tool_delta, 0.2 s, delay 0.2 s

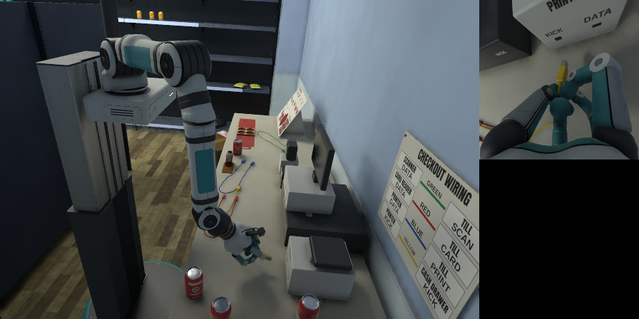R 97 708 701, 65 74 19, -70 67 -23, 24, tips 0 23 111, 19 -10 106, 8 6 134, 16 -21 79, -6 -4 139. Base. Camera 760, 2 46 89, 100 -5 0

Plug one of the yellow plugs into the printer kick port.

R498491491503485521499t500502498i500500499m500500500r499500505l501500500 B500500500
